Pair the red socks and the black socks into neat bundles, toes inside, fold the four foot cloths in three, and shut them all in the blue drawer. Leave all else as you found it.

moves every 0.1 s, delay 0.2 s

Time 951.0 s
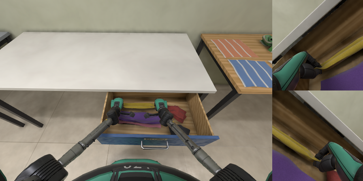C552 R537678352500595531500469595000t515536625i521550626m505551627r487547622l472549610e569603244 L473679352501595530500530405000t516460625i522446627m503450625r487453621l472451609e435602249 E500549

hold
R500502499498500500500 L500502499499500500500
R500505497496500500500 L500504498497500500500
R501507496495500499500 L500506498495500501500
R501507496495500499500 L500506498495500501500
R501504498497500500500 L500504498497500500500
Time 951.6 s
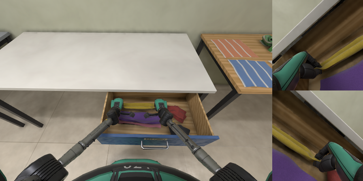C552 R537680351500596527500473596000t515535625i521550626m505551627r487547622l472549610e570603245 L473681351500596527500527404000t516460625i522446627m503450625r487453621l472451609e435602250 E500549

hold
hold
hold
R500500499498500500500i497477488r500501500 L500500499499500500500t505458477i497527487
R500499498497500500500t503529487i499489495m499495496r500508501l498506501 L500499498497500500500t503472487i498515494m501503497r499493501l498493501
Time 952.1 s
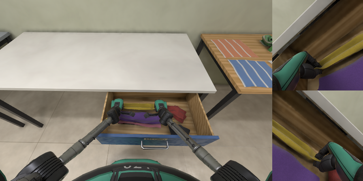C552 R537681350500597525500475597000t515535625i521550626m505551627r487547622l472549610e570603246 L473682351500597524500524403000t516460625i522446627m503450625r487453621l472451609e435602251 E500549

R500498498497500500500t501503497i500509500m499515500r499518501l497518501 L500498498497500500500t500500497i499495499m501488500r499483502l498484502
R500498498497500500500t500483500i500524500m499526501r500527500l500528500 L500497499497500500500t499521499i499482499m501476501r499475501l500477501
R500498498497500500500t500477500i499523499m501521499r500519500l502522499 L500496499497500500500t499526499i499479498m501481499r501483500l502479499
R499498498497500500500i499519499m501513498r501509499 L500496499497500500500m500486499r502492498
R499498498497500500500t500492499i499507499m500504498r501506499l501505499 L500497498497500500500t500509500i500493500r501493499l501493499
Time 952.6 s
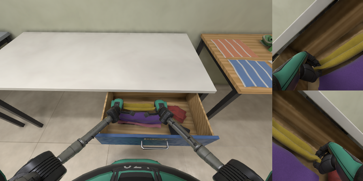C552 R537680349500598519500481598039t515520625i521573625m504575626r487573623l472577610e572602247 L473681349500598519500519402037t515479624i521427626m504428625r487429623l472425610e433601251 E500549

R500498498497500500500t500498500i500502500 L501497498497501500500t500502500i500499500
R500498498497500500500 L501497498497501500500
R500497498497500500500 L500497498497500500500r500499500
R500497498497500500500t500501500 L500498498497500500500t500499500
R500498498497500500500 L500498498497500500500
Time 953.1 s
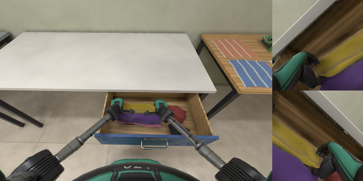C552 R537679348500599514500486599047t515516624i521578625m504578625r488578622l472580609e574601247 L473679348500599514500514401045t515483624i521424625m504423625r487423622l472421610e431601252 E500549

R500498498497500500500 L500497498497500500500
R500498498497500500500 L500497498497500500500
R500498498497500500500 L500497499497500500500
R500498498497500500500 L500497499497500500500
L500498499
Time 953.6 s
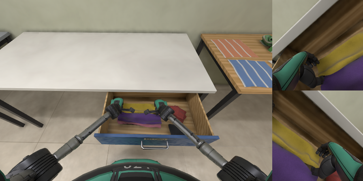C552 R537679347500600509500491600046t515516624i521578625m504578625r488578622l472580609e575601248 L473678347500600509500509400044t515482624i521424625m504423625r488423622l472421610e430600253 E500549

hold
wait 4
L501500500
hold
hold
hold
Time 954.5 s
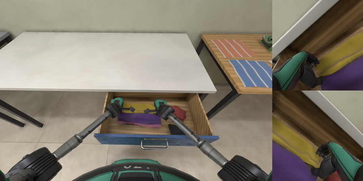C552 R537678346500600507500493600046t515516624i521578625m504578625r488578622l472580609e576601249 L474678347500600507500507400044t515482624i521424625m504423625r488423622l472421610e430600253 E500549

R500493501 L500494499
R500486501 L500487499e491498501
R500481501 L500482499e489497500
R500479500 L499480499
R501476497 L500478496
R501474494 L499476494
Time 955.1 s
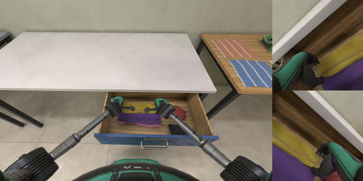C552 R537672347500600507500493600046t515516624i521578625m504578625r488578622l472580609e578600248 L474673347500600507500507400044t515482624i521424625m504423625r488423622l472421610e426599253 E500549

R502473491501500500500 L499474490
R502472489 L499473487501500500500
R502472487 L499472487
R502471487500500500500e515495492 L499472487
R503472488501500500500e515494493 L499473488
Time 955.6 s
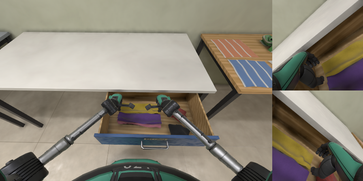C552 R537658342500600509500491600046t515516624i521578625m504578625r488578622l472580609e585599243 L473659342500600509500509400044t515482624i521424625m504423625r488423622l472421610e419599248 E500549

R502473489 L499473489501500500500
R502474490 L499474490
R502475490 L499475490
R503478491500500500500 L499478491
R503480492 L499480492
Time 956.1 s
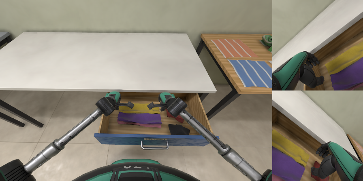C552 R539644336500599510500490599046t515516624i521578625m504578625r488578622l472580609e592596239 L473645336500599510500510401044t515482624i521424625m504423625r488423622l472421610e414597244 E500549

R502483494 L499483493e493497500
R502487495500499500500 L499486494e494497500
R501492497 L500492497500500500500e498498500
R501497499500500500500 Le500499500
hold
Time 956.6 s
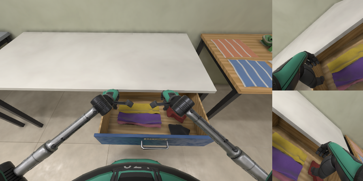C552 R540635333500599510500490599046t515516624i521578625m504578625r488578622l472580609e595594237 L472636332500599510500510401044t515482624i521424625m504423625r488423622l472421610e411596243 E500549

hold
hold
B496503500
B489509499
B480516499
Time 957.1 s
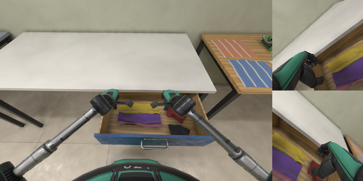C552 R540635332500599510500490599046t515516624i521578625m504578625r488578622l472580609e595594237 L472636332500600510500510400044t515482624i521424625m504423625r488423622l472421610e411596243 E500549

L498498497501500500500 B473522498
B468527498
L499499498 B464530498
B461532498
B460532497
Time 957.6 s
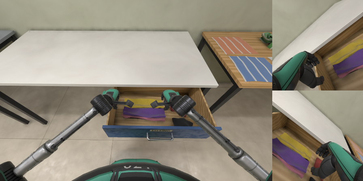C552 R540635333500599510500490599046t515516624i521578625m504578625r488578622l472580609e597594239 L473636332500599510500510401044t515482624i521424625m504423625r488423622l472421610e413596245 E500549

B462531497
B465529498
R500500500 B470526498
B476520498
B483514499
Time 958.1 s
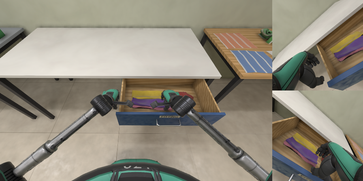C552 R540635333500599511500489599046t515516624i521578625m504578625r488578622l472580609e597594239 L473636333500599511500511401044t515482624i521424625m504423625r488423622l472421610e413596245 E500549

B491507500
hold
hold
hold
hold
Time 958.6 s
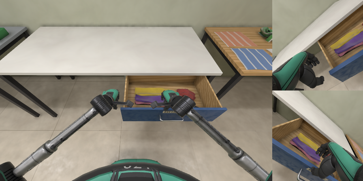C552 R540635333500599510500490599046t515516624i521578625m504578625r488578622l472580609e595594237 L472636332500599510500510401044t515482624i521424625m504423625r488423622l472421610e411596243 E500549

hold
hold
hold
R504500494
R507500487501500500500
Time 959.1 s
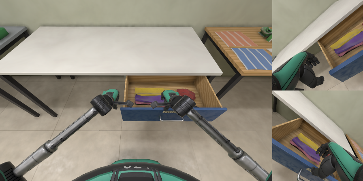C552 R540635332500599510500490599046t515516624i521578625m504578625r488578622l472580609e595594237 L473636332500599510500510401044t515482624i521424625m504423625r488423622l472421610e412596243 E500549

R509501481502500500500
R510503478502500500500
R511505476503500500500
R512507475503500500500
R512508475503500500500
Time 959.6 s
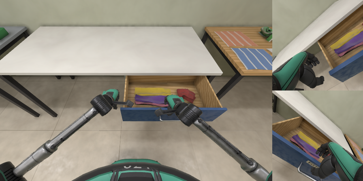C552 R545636323500599514500486599046t515516624i521578625m504578625r488578622l472580609e601590227 L473636332500599510500510401044t515482624i521424625m504423625r488423622l472421610e412596243 E500549

R511510476503500500500
R511515476503500500500
R511521476503500500500
R510526479504500500500
R508530483504500500500e494498480
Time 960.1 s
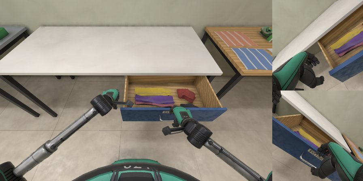C552 R551644310500598520500480598046t515516624i521578625m504578625r488578622l472580609e606583213 L473636332500599510500510401044t515482624i521424625m504423625r488423622l472421610e412596243 E500549

R506531488503500500500e490503485
R503531492503500500500e486507488
R502529496503500500500
R501528497503500500500
R501525498
